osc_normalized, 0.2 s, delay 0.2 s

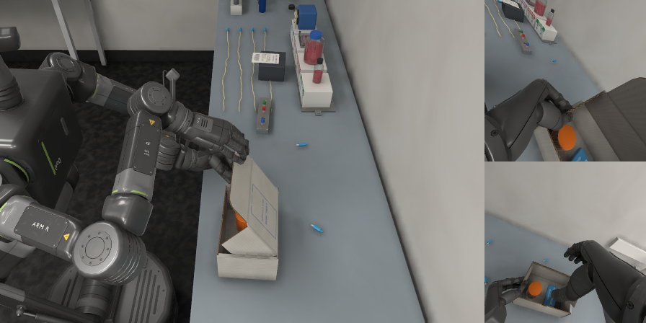R 499 -47 346, 22 19 -96, 97 -14 20, 75, tips 15 2 125, 21 92 125, 4 92 126, -12 92 122, -28 94 108. L 530 40 155, 78 -45 -44, -40 -89 20, 1, tips 15 -35 124, 21 -50 125, 4 -53 125, -12 -51 121, -27 -49 109. Base. Camera 547 -732 1018, -1 69 -72, 100 1 0

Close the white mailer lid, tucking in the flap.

[0.128, 0.055, -0.001, -0.092, 0.021, 0.096, -0.58, 0.000, 0.000, 0.000, 0.000, 0.000, 0.000, 0.000, 0.000, 0.000, 0.000, 0.000, 0.000, 0.000, 0.000, 0.000, 0.000, 0.003, 0.000, 0.000, 0.000, 0.000, 1.00, 0.000, 0.000, 0.000, 0.000, 0.000, 0.000, 0.000, 0.000, 0.000, 0.000, 0.000, 0.000, 0.000, 0.000, 0.000, 0.000, 0.000, 0.000]
